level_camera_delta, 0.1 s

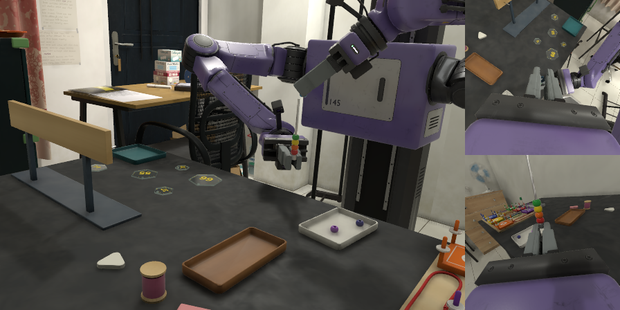R 128 235 751, 5 0 -100, -100 0 -5, 9. L 134 85 736, -72 67 20, 24 -3 97, 13. Camera 320, 1 29 96, 100 -4 0

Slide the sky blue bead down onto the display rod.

R501500500500500500492 L493505504500500501495
